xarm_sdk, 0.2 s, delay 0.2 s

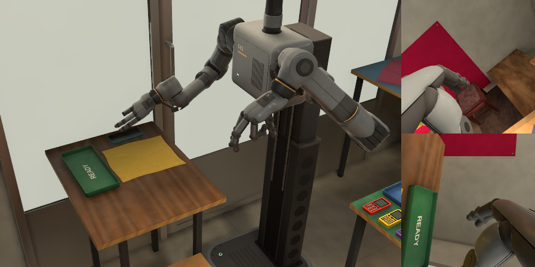R 517 -263 217, 57 -55 -61, 74 67 8, 96, tips 17 -13 122, 29 106 123, 6 107 125, -13 40 67. L 416 454 516, 0 0 -100, -100 0 0, 96, tips 17 13 122, 29 -106 123, 6 -107 125, -13 -40 67. Base. Camera 1032 1304 1187, -40 -74 -53, -88 47 1
right.set_servo_cartesian([517.4, -262.6, 217.3, 172.7, 51.8, 126.5])
right.set_gripper_position(850)
right.move_thumb(16.9, -13.0, 121.8)
right.move_index(29.1, 106.0, 123.5)
right.move_middle(5.6, 107.0, 124.6)
right.move_ring(-13.1, 40.1, 67.1)
left.set_servo_cartesian([416.1, 453.5, 516.3, 180.0, -0.1, -90.1])
left.set_gripper_position(850)
left.move_thumb(16.8, 13.0, 121.8)
left.move_index(29.1, -106.0, 123.5)
left.move_middle(5.6, -106.9, 124.6)
left.move_ring(-13.1, -40.0, 66.9)
base.move(0.0, 0.0, 0.0)

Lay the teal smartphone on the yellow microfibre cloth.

right.set_servo_cartesian([421.8, -341.0, 135.3, 175.7, 19.7, 87.9])
right.move_thumb(16.8, -12.7, 121.9)
right.move_ring(-13.0, 40.1, 67.2)
left.set_servo_cartesian([416.3, 453.6, 516.2, 180.0, 0.0, -90.0])
left.move_thumb(16.8, 12.6, 122.0)
left.move_ring(-13.1, -40.0, 66.7)
base.move(-0.1, 0.0, 0.0)
